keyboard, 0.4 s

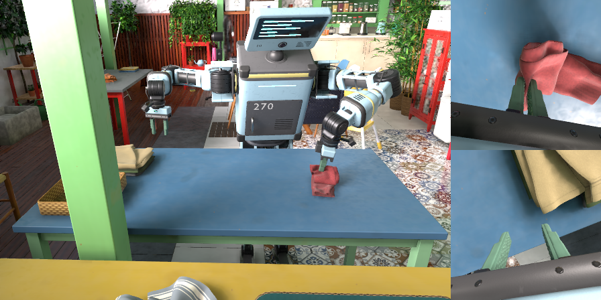R -316 533 1526, -1 100 -1, -96 0 27, 52. L 380 601 1254, -9 97 24, -23 21 -95, 7. Base. Camera 663, -1 38 92, 100 2 0

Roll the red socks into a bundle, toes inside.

L> f1 s7 i5 q3 l2 x2
